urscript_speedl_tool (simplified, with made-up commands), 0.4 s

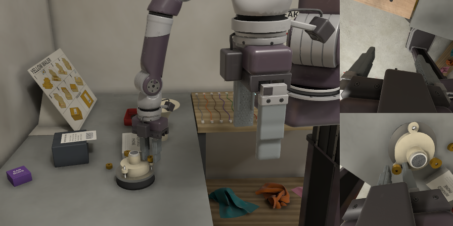R -69 500 954, -1 100 -1, -88 -1 48, 28. L 109 204 451, 1 100 0, -10 0 100, 94. Base. Camera 1399, -1 36 93, 100 3 0

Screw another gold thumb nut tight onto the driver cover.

right: speedl(in_tool([-0.001, 0.000, -0.001, 0.02, -0.01, -2.23]), a=5)
right: rq_move(180)
left: speedl(in_tool([0.001, 0.000, 0.000, 0.00, 0.00, 0.00]), a=5)
left: rq_move(0)
set_base([0.000, 0.000, 0.000])
